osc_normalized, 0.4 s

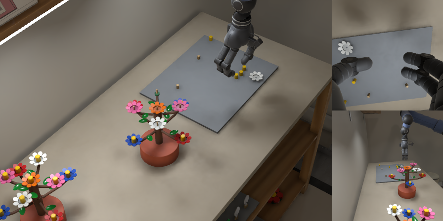R 633 -248 158, 2 3 -100, 45 89 4, 53, tips 0 -39 162, 15 37 164, -15 37 164. Base. Camera 306 1153 1390, 27 -65 -71, -93 -36 -3

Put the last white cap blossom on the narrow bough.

[-0.170, -0.487, -0.313, 0.003, -0.001, -0.248, 0.30, 0.000, 0.000, 0.000, 0.000, 0.000, 0.000, 0.000, 0.000, 0.000, 0.000, 0.000, 0.000]
